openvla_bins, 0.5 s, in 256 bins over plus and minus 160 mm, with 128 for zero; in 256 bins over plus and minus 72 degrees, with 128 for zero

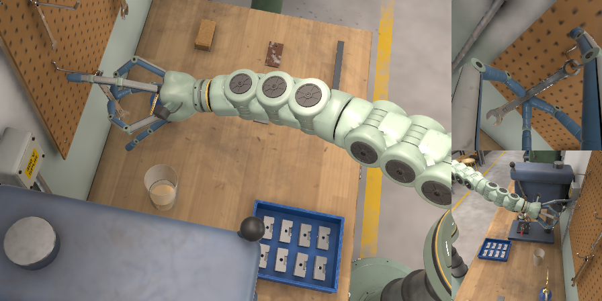R -235 -102 1045, -95 -1 32, 17 -86 48, 9, tips 0 -13 166, 109 -35 186, 5 7 165, -6 8 165, -120 -39 181. Camera 1372, 6 -43 -90

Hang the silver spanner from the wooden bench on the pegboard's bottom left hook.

104 125 129 132 112 136 0 128 128 128 128 128 128 128 128 128 128 127 128 128 128 128
